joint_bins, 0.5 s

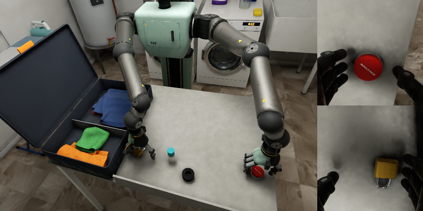R joints 95 -20 -138 32 -62 43 -109, 661 41 35, 1 -1 -100, -16 -99 1, 103, tips 0 -61 145, 23 59 147, 0 59 147, -23 60 147. L joints 97 44 -129 43 -69 28 3, 608 559 34, -1 0 -100, -1 100 0, 73, tips 0 46 145, 23 -45 147, 0 -45 147, -23 -45 147. Torso joints 686. Base. Camera 1099 368 853, -65 -30 -70, -32 94 -10

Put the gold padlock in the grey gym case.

123 126 124 124 132 129 130 209 128 128 128 128 128 128 128 128 128 128 128 128 125 127 128 127 130 128 129 150 128 128 128 128 128 128 128 128 128 128 128 128 128 128 128 128
